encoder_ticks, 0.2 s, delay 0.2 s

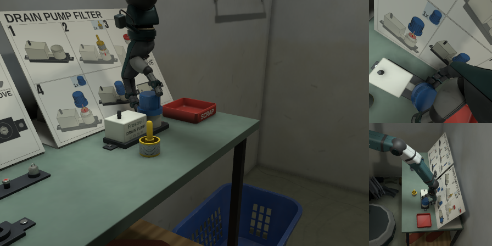R joints 1 87 58 35 -5, 600 -2 893, -60 -4 -80, 80 6 -60, 73, tips 15 3 124, 21 91 125, 4 90 125. Torso joints 935. Base. Camera -42 487 1122, 68 -65 -33, -68 -73 2
2064,3042,2703,2448,1987,73,15,3,124,21,91,125,4,90,125,935,0,0,2048

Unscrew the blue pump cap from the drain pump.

2097,3010,2787,2392,2509,72,15,3,125,21,90,125,4,90,125,935,0,0,2048
